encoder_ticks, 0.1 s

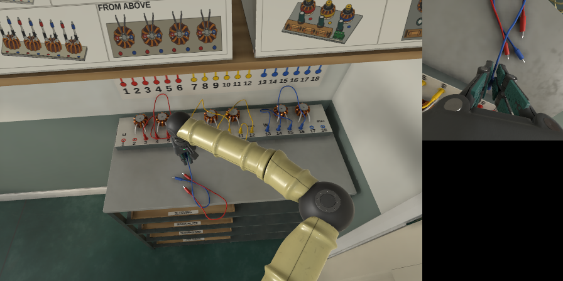R joints 104 28 74 97 -80 -77 37, 765 -15 77, 3 2 -100, -50 87 0, 11. Torso joints 588. Base. Camera 302 -233 965, 53 13 -84, 20 -98 -3
3232,2369,2886,3154,1137,1166,2464,11,588,0,0,2048

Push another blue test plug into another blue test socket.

3263,2392,2902,3200,1111,1198,2574,7,588,0,0,2048
